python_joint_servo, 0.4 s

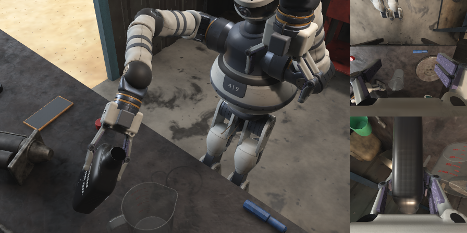R joints 125 4 64 55 -89 -40 6, 659 16 188, 80 27 -54, -56 66 -50, 57. L joints 169 -15 -36 57 25 -115 -21, 332 235 347, 0 0 -100, 0 100 0, 120. Torso joints 443. Camera 886 434 793, -53 -47 -70, -66 75 -1
right.servo_j([2.178, 0.071, 1.125, 0.954, -1.547, -0.695, 0.097])
right.gripper.move(0.057)
left.servo_j([2.954, -0.265, -0.628, 0.990, 0.431, -2.002, -0.375])
left.gripper.move(0.120)
torso.move(0.443)

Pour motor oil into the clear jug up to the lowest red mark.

right.servo_j([2.180, -0.086, 0.989, 0.861, -1.755, -0.751, 0.180])
right.gripper.move(0.047)
left.servo_j([2.955, -0.265, -0.628, 0.992, 0.432, -2.003, -0.375])
